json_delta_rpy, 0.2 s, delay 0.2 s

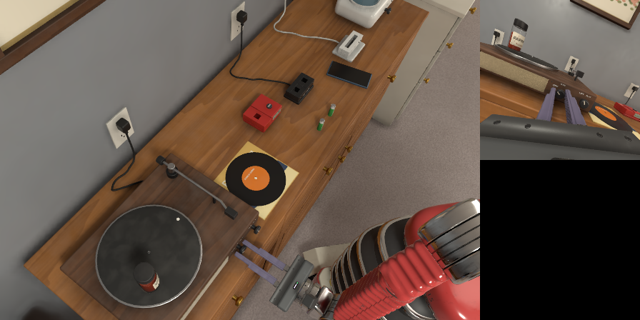R 647 -68 40, 72 -69 1, -67 -70 25, 23. Camera 751 237 1016, -12 -50 -86, -99 16 4

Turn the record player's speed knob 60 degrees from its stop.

{"arm": {"rotation": {"roll": 14.5, "pitch": -13.6, "yaw": -1.6}, "grip": 0.08}}
